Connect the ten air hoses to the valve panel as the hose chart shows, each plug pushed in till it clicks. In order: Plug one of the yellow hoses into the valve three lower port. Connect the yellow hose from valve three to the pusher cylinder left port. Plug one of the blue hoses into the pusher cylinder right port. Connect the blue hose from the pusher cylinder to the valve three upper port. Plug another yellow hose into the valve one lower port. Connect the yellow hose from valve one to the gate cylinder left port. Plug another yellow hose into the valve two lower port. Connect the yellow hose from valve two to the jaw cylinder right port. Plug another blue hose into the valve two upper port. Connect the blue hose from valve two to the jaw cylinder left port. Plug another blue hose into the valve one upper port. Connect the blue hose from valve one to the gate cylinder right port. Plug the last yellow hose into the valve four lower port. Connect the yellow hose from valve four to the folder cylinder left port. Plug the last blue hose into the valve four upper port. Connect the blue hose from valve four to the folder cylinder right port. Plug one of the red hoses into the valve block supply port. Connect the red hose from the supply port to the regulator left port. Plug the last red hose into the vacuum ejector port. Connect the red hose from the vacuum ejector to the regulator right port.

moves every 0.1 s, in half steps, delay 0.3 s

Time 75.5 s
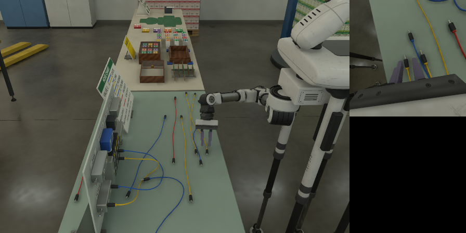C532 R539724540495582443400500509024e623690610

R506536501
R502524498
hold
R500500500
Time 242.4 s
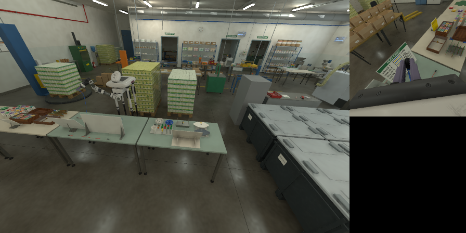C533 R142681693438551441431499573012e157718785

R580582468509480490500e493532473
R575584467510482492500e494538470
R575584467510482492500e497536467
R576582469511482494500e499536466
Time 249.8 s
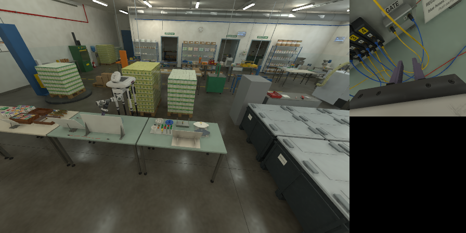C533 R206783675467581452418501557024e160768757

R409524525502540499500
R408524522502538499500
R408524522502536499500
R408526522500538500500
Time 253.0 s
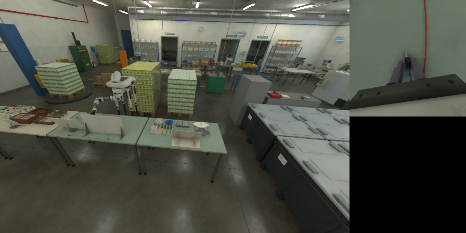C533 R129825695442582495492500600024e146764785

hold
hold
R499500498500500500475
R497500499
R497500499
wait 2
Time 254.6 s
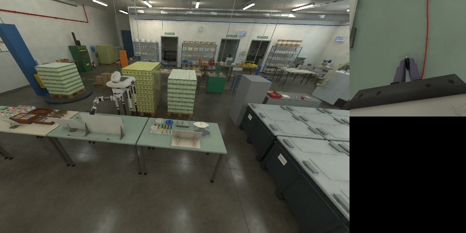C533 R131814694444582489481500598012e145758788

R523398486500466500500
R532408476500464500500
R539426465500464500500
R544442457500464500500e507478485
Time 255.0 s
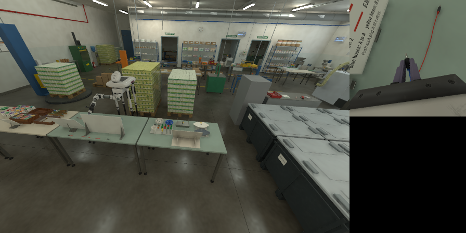C533 R135790693448582476458500591012e145746794

R550454449498462501500e509484476
R552460444498462501500e509488471
R552464444500462500500
R554462443499462498500
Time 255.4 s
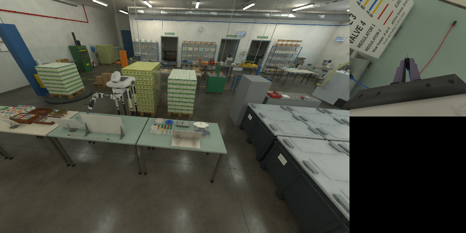C533 R145776683456582462434500575012e147741792

R555464445497462499500
R555464445498462501500
R554464443500464500500e517490458
R554464443500464500500
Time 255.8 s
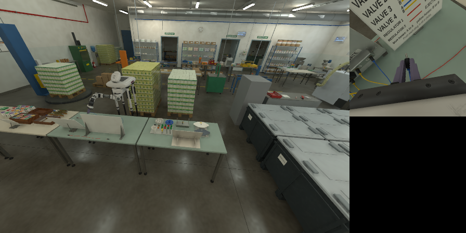C533 R157768671469581451415500553012e149741784

R557464446498462501500
R562468447497462499500
R569482444499470498500
R569498444500478500500e531498445
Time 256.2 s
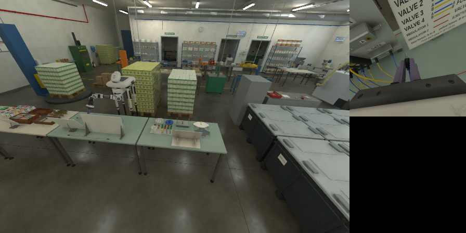C533 R170760659484581444404500527012e153740774

R543508442e531498449
R512512445500496500500e528504454
R501510466
hold
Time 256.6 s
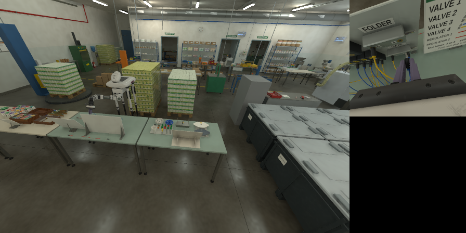C533 R183758646494581442401500511012e159740762

R500498500
hold
hold
R497500492498500501500
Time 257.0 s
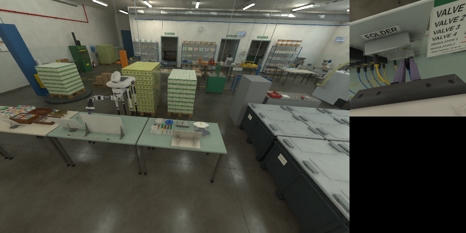C533 R183759642494581442401500510012e162740758

R497498486
R497500480498500501500
R497500478
R498500484
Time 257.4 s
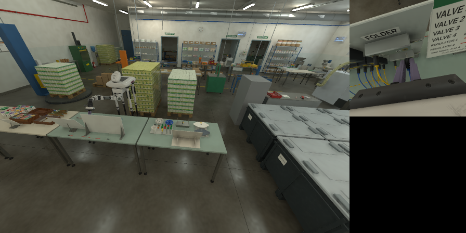C533 R182759640494581441400500510012e162741757

hold
hold
hold
R498498488498502501500
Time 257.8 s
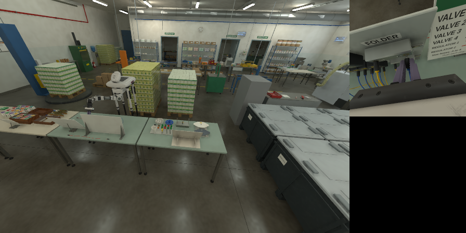C533 R182759637494581442400500510012e164741754

R497500480
R496500476496502501500
R496500476492502501500
R495502474490500501500
R497500478492500501500
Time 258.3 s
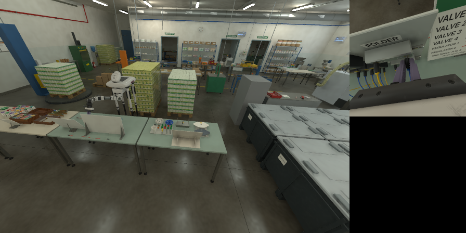C533 R182759636494581442401500511012e166741752

hold
hold
R497500491494502500500
R499500503496502501500
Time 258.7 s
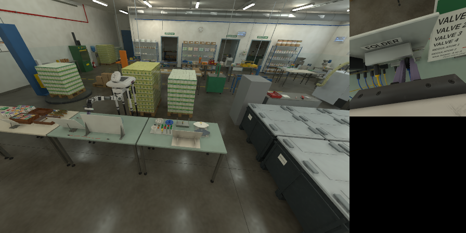C533 R182759635494581441401500511012e166742752

R499500504498500501500
Re499492503
hold
hold
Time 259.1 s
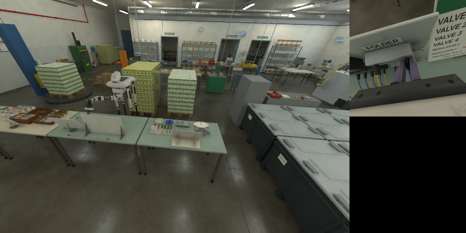C533 R182759635493580440401500511012e165742753

R499498503502500499513
hold
hold
hold
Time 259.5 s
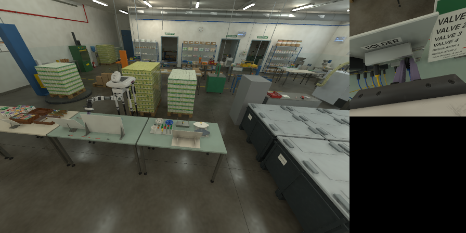C533 R182759635494580440401500511012e165741753

hold
hold
R499498503
R498482518500502500500
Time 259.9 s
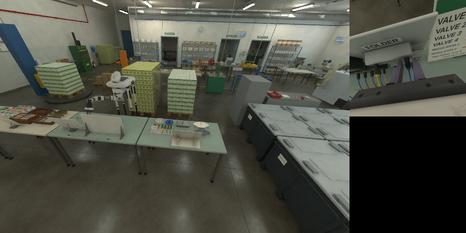C533 R182759635494580441401500511025e165741753

R493464534500506500500
R474456552500516500500
R450460562500526500500
R431480564500532500500e471476557
R424502561502534499500e473482556
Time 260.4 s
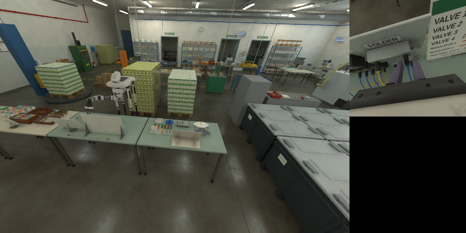C533 R179753642490580441401500517025e162737758

R419520560502536499500e472494554
R415530559503536501500e474504552
R412534558501536502500e475508549
R414538558500534500500e477508548
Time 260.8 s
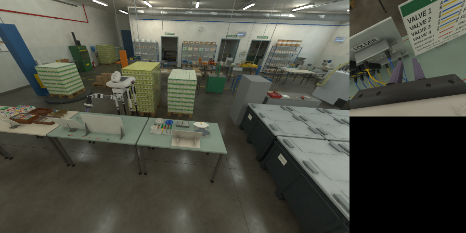C533 R165751654478580445407501538025e156734771

R417540559502534499500e480510545
R417540559502534499500e483512542
R416542557502534499500e484514539
R416542557500534500500e485512537
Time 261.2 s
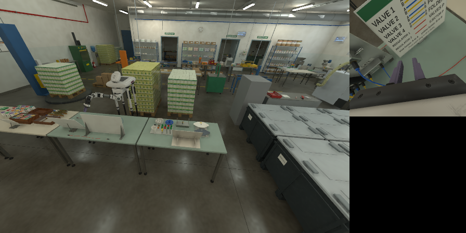C533 R146759667464581453421500561025e151736782

R416540557500534500500e488512532
R417540559502534499500e490514531
R417540559502534499500e491514529
R418542556500534500500e492514526
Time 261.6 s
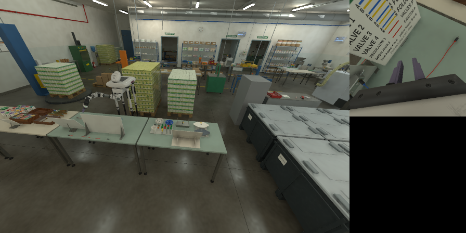C533 R128768680454581464439500579025e147739790

R418542556500534500500e493516522
R416542557502534499500e494518519
R416540557502534499500e495520515
R420542556500534500500e495520510
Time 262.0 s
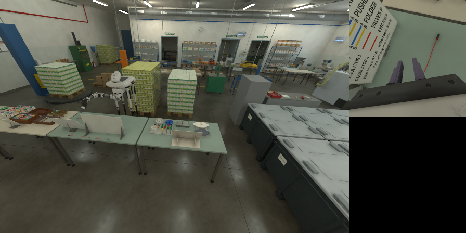C533 R109777693447581477462501592025e145743796

R421550553501532502500e495524504
R425558545501530502500e495530493
R429568533500528500500e498534482
R434578523500524500500
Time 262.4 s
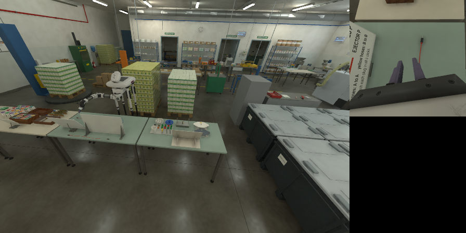C533 R091787706443582492486501599025e144747798

R441584514500518500500
R450586507500516500500
R461574503500512500500
R471556502501508502500e505524471
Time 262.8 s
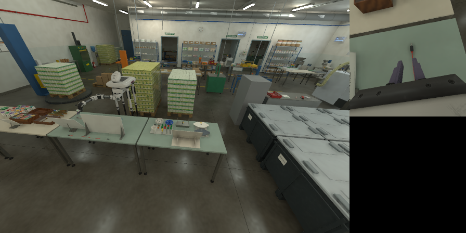C533 R076802713443582503506500600025e144757793

R483528500501504502500e506510481
R496508499
hold
hold
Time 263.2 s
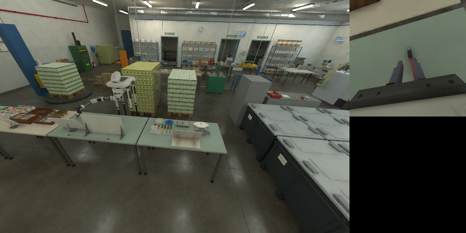C533 R067817714443582509515500599025e145763786

R484510508
R469520515
R472532516
R482538508
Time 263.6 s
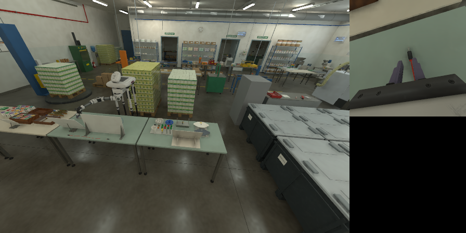C533 R066818715443582509515500599025e145764786

R491526503
R496508501500500500500
hold
hold
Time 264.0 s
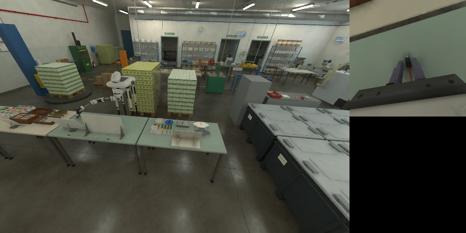C533 R061824717443582509515500599024e146768785

R498502501500500500475
R498500501
hold
hold
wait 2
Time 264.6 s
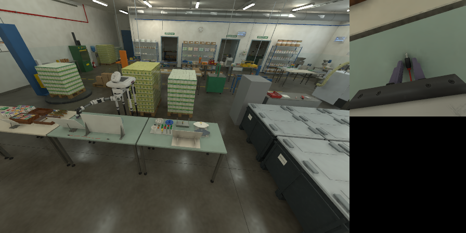C533 R061824717443582508515500599021e146768786

hold
hold
R502472506
R501442510e493462517
R506414511
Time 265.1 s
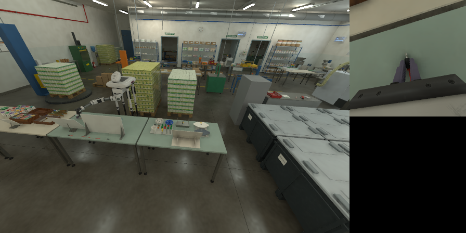C533 R061823717443582509515500599012e146768786

R515400505501498502500
R526394495501494504500
R533396484500490506500e500442519
R538398476501488508500e503444514
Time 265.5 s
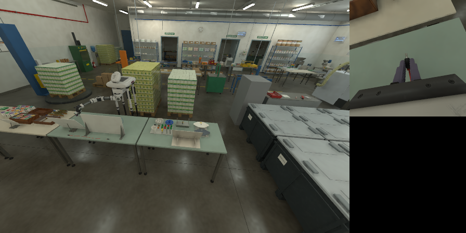C533 R064804719442581508514500599012e144758790

R543400472501488508500e506448511
R544404470501488508500e509446501
R543402470501488508500
R539400473499488509500
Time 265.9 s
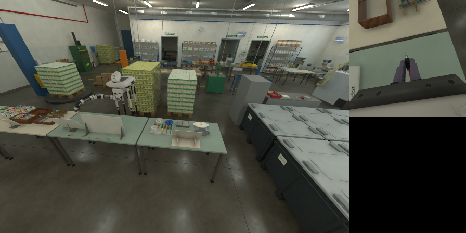C533 R072784714437578503506500600012e145746794

R538398476500488511500
R533396478500486511500e515450501
R530394477500486511500
R527392480500486511500e513468495
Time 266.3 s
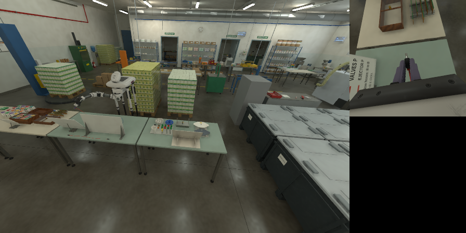C533 R081762708432573497496500600012e147736794

R526392483498484511500e506486494
R520390485498484513500e507488495
R517388488496484514500e507486491
R515388488496482514500e509480490
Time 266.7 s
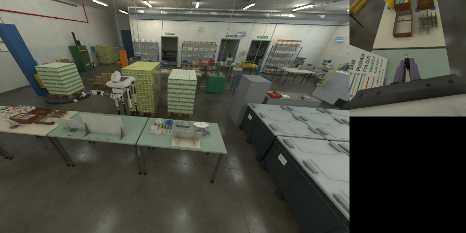C533 R088739704427567488485500599012e150729794

R513390489496482514500e509482490
R510390492496482514500e509486484
R510398492496484512500e510492480
R509420495495488510500e509490484
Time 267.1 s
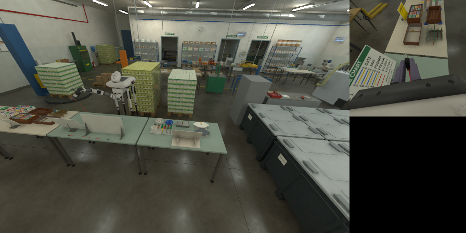C533 R092714701423559477472500596012e152725791

R509438495497490510500
R509446497498490507500e508490493
R515446495498488505500e506494487
R521448493498486505500e507492491
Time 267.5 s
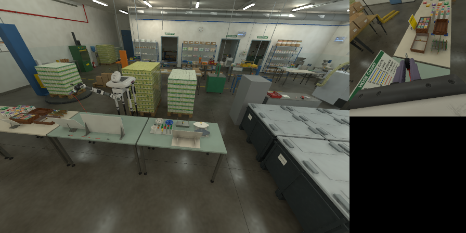C533 R094696700421553468462500592012e155722788

R528448495498486505500e509488497
R544446493498480505500e506494494
R562450491497476503500e502498495
R585470489499472498500
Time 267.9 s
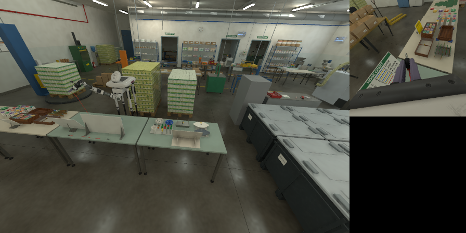C533 R100683699424549457451500587012e156720786

R605490486502470495500
R610512483504472494500
R609532479506474494500e490518497
R606544476506478494500e492518496
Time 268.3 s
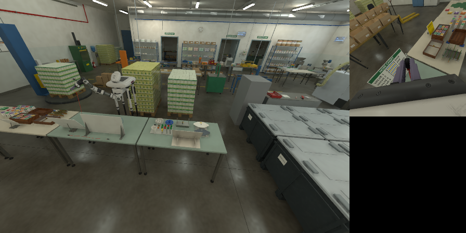C533 R117677697433549444436500576012e156720786

R602550477506482494500e494514496
R599558474508484493500e496516489
R596564473508486493500e497520480
R594566471508486493500e499524473
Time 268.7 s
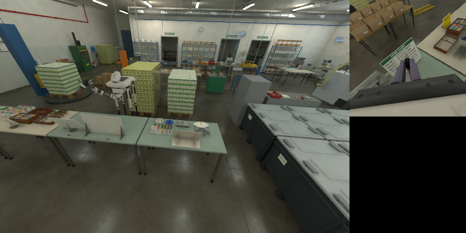C533 R140685692445553436424500565012e154724785

R592564472508486493500e501524468
R593564474507488495500e503522467
R593564474507488495500e506522464
R592562472509488495500e508506474
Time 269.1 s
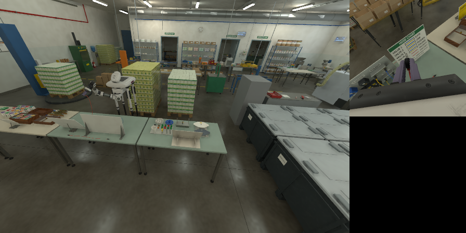C533 R163701685456560433417500556012e154729780

R592564472509488495500e510494482
R593562474507486495500e512500475
R591562475507486495500e514514461
R592564472509488495500e518516454
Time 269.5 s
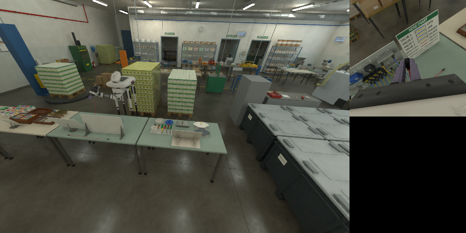C533 R181713679462564433413500549012e156730774

R593564474509488495500e523516450
R593562474507488495500e525516451
R593562474508488497500e527516450
R591562475508486497500e531516449
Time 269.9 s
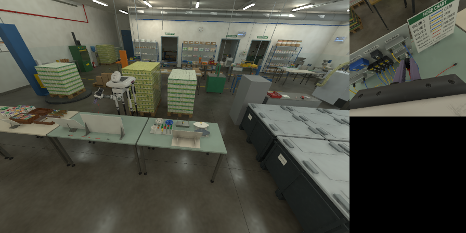C533 R201727673471569434409500541012e160733764

R591562475508486497500e535520448
R591564475508488497500e537520449
R593562474508488497500e543520447
R593562474508488497500e545520448
